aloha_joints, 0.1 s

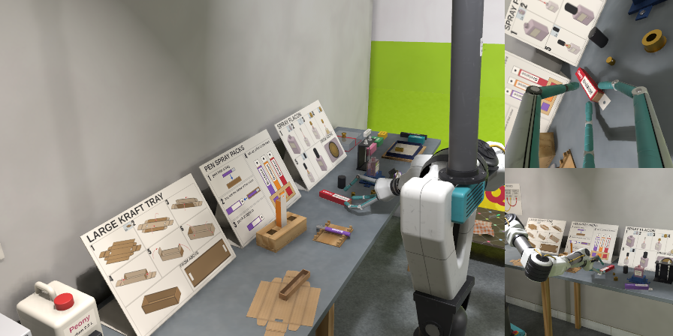R joints 130 119 -139 123 -146 26 36, 516 -477 837, 89 -7 -46, -46 0 -89, 44, tips 0 -29 199, 25 14 200, -25 14 199. Torso joints 285. Base. Camera -247 899 1621, 62 -68 -39, -76 -65 -5
[2.272, 2.085, -2.424, 2.141, -2.555, 0.462, 0.621, 0.25, 0.000, -0.029, 0.199, 0.025, 0.014, 0.200, -0.025, 0.014, 0.199, 0.285, 0.000, 0.000, 0.000]

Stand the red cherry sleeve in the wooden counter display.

[2.345, 2.140, -2.474, 2.158, -2.623, 0.483, 0.664, 0.26, 0.000, -0.029, 0.199, 0.025, 0.014, 0.200, -0.025, 0.015, 0.200, 0.284, 0.000, 0.000, 0.000]
